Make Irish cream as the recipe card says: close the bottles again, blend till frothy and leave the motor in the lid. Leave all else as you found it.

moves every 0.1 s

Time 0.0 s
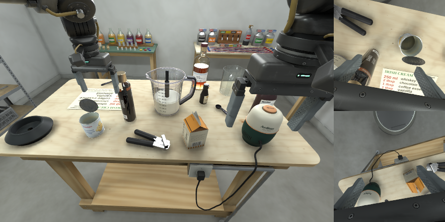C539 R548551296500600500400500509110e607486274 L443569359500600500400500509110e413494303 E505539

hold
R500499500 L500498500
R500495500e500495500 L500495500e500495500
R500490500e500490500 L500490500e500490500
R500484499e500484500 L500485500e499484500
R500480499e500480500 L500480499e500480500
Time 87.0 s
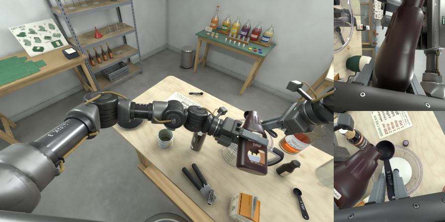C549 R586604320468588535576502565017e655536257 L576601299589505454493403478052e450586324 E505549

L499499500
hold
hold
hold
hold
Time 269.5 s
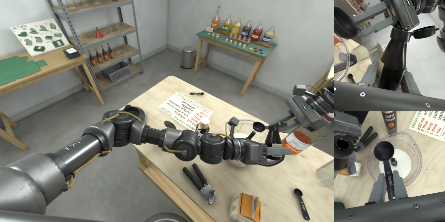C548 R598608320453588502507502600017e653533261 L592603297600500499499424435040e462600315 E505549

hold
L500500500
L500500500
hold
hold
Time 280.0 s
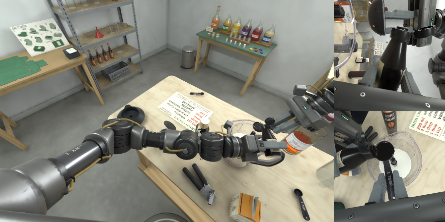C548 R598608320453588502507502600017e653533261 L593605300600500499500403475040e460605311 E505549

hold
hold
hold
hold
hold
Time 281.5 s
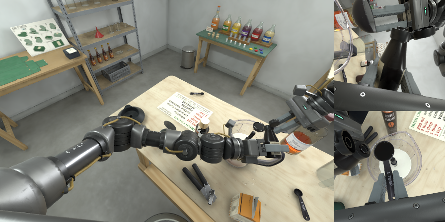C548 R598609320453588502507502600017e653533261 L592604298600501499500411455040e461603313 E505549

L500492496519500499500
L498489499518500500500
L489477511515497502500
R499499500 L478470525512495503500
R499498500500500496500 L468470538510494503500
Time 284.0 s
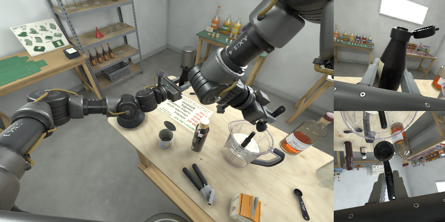C548 R589593320585553494508500600017e553503306 L527598379581500559559501419040e411582323 E505549

hold
hold
R500500500500500501500
R502501500500500505500
R505502499500500511500e533489497
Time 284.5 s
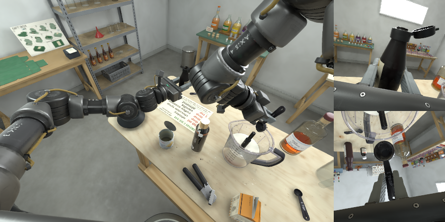C549 R589594320583555494508500600017e555503306 L527598379581500559559501419040e412582322 E505549

R510504499501500520500
R514506499502500528500
R515509498503501534500
R513511498503501537500
R511512499502500537500e609512461
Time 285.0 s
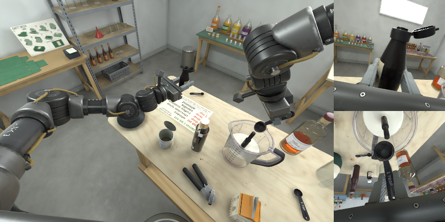C548 R594597320548587496508501600017e595494295 L527598379581500559559501419040e411582323 E505549

R508511499502500534500e604532461
R507509499502500525500e576533468
R505506500501500516500
hold
R497500500500501502500
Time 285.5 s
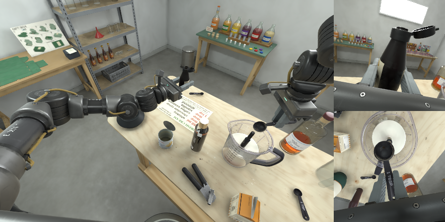C548 R597601320511599498507501600017e627505281 L527598379581500559559501419040e411582323 E505549

hold
hold
hold
hold
hold
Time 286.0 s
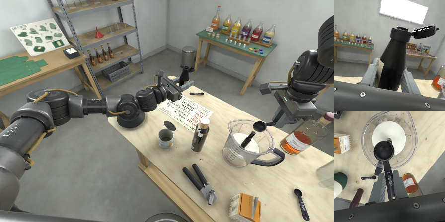C548 R597601320511599498508501600017e628505281 L527598379581500559559501419040e411582323 E505549

R500500499 L501499499
R500500499
hold
hold
R504500501500501504500e511509495
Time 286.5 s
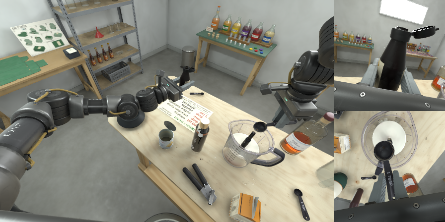C548 R598601320511599498508501600017e628505281 L528597378581500559559501419040e412582323 E505549

R509497503500503508500e523517487
R519484504500507514500
R529472507500510519500
R536472518501512521500
R536483530502513520500
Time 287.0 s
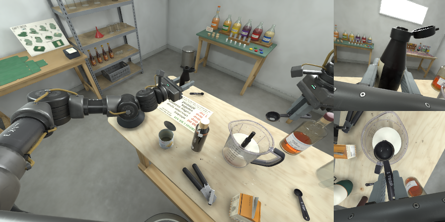C548 R608592324485599499520504598017e642512269 L528597379581500559559501419040e412582323 E505549

R530503543503513517500
R522522550503512513500e502530519
R515537549503511509500e499539527
R510544544504510507500e497540527
R505549537504508505500e495539525
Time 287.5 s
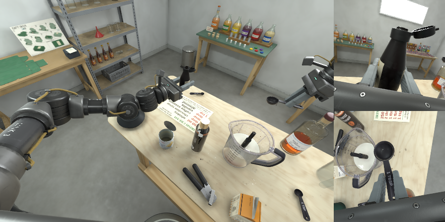C549 R620603346463593508538507592017e643527277 L528597378581500559559501419040e412582322 E505549

R501552532504507504500e494537522
R496556527504507503500
R492559523504507503500
R489560516503506502500
R488562509503506501500
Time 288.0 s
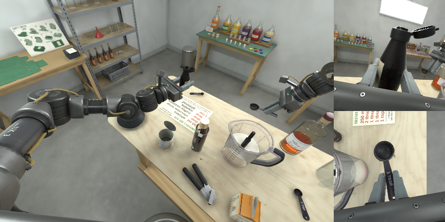C549 R618631359459590518548505587017e640546286 L528598378581500559559501419040e412582323 E505549

R486560501503505501500
R486558494503504501500
R488552493502503501500
R491545494502503500500
R494537497
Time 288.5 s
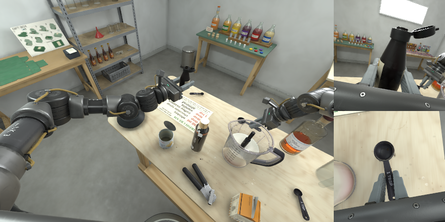C548 R613659358460588524554502584017e639564286 L528597378581500559559501419040e412582323 E505549

R497531499
R499523500
R499516499
R499509499
R499506499500500500529
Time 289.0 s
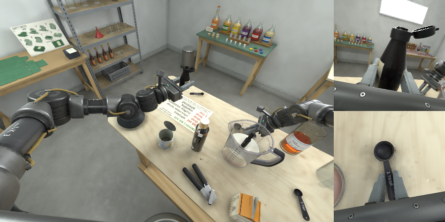C549 R613670358460588524555502584017e636571288 L528597378581500559559501419040e412582323 E505549

hold
R500501500
hold
hold
hold
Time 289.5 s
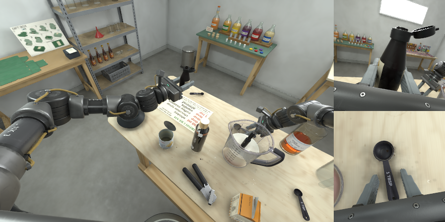C549 R613671358460588524555502584046e636572288 L528598378581500559559501419040e412582323 E505549

hold
hold
hold
hold
R499499500
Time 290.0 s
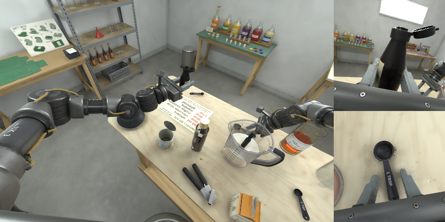C548 R613671358460588524555502584046e636572288 L528597378581500559559501419040e412582323 E505549

R498499500
hold
hold
hold
R500492500 L500500500509500505500
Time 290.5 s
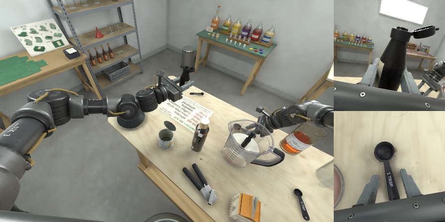C548 R612670358460588524555502584046e636572288 L528597378581500559559501419040e412582323 E505549

R500483500 L500499500517500510500
R500467501 L500499499514500508500
R499454500 L499499499506499503500
R498443501
R495440501500501501500 L499500500500500500500
